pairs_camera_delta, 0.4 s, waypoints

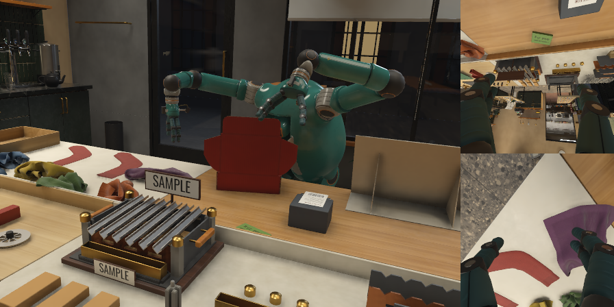R -263 -81 1694, -4 96 27, 40 26 -88, 110, tips 0 -64 146, 12 63 147, -12 63 147. L 157 -110 1163, -43 84 -32, 80 19 -57, 126, tips 0 75 146, 12 -74 146, -12 -74 146. Base. Camera 530, 4 -96 -26

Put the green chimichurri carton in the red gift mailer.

R: position x=+0 y=+0 z=+1 rotation rx=+0.0 ry=+0.0 rz=+0.0 grip=+1 thumb thumb_x=+0 thumb_y=+0 thumb_z=+0 index index_x=+0 index_y=+0 index_z=+0 middle middle_x=+0 middle_y=+0 middle_z=+0 | L: position x=+0 y=-1 z=+1 rotation rx=-0.1 ry=+0.0 rz=+0.0 thumb thumb_x=+0 thumb_y=+0 thumb_z=+0 index index_x=+0 index_y=+0 index_z=+0 middle middle_x=+0 middle_y=+0 middle_z=+0 | base forward=+18 left=+42 turn_left=-6.7
